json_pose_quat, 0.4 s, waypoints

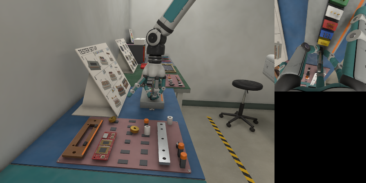R 584 7 48, 0 7 -100, -94 34 3, 15, tips 0 -16 146, 111 -36 131, 10 12 148, -9 12 148, -112 -37 129. Camera 358 720 322, 37 -87 -32, -92 -40 2
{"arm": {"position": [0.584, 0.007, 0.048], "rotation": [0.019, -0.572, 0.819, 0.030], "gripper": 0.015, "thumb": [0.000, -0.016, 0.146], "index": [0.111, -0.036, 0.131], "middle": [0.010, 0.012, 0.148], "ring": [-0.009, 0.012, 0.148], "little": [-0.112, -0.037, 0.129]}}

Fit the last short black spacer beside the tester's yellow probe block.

{"arm": {"position": [0.584, 0.007, 0.046], "rotation": [0.020, -0.573, 0.819, 0.029], "gripper": 0.000, "thumb": [0.000, -0.016, 0.144], "index": [0.114, -0.037, 0.128], "middle": [0.009, 0.011, 0.146], "ring": [-0.008, 0.012, 0.146]}}
